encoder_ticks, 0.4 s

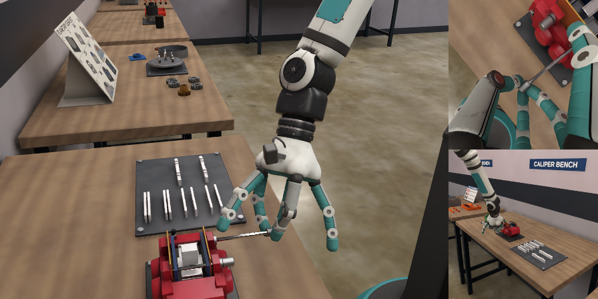R joints 31 59 92 73 20 35, 660 -260 88, 49 9 -87, -59 -70 -40, 8, tips 0 -13 146, 89 -29 145, 6 10 146, -7 9 146, -89 -29 145. Torso joints 913. Base. Camera 1119 2 499, -70 -55 -45, -61 79 -1
2396,2717,3095,2883,2273,2450,8,0,-13,146,89,-29,145,6,10,146,-7,9,146,-89,-29,145,913,0,0,2048

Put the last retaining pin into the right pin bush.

2397,2721,3087,2872,2274,2460,0,0,7,133,89,-28,145,-1,-5,136,1,-6,136,-89,-29,145,913,0,0,2048
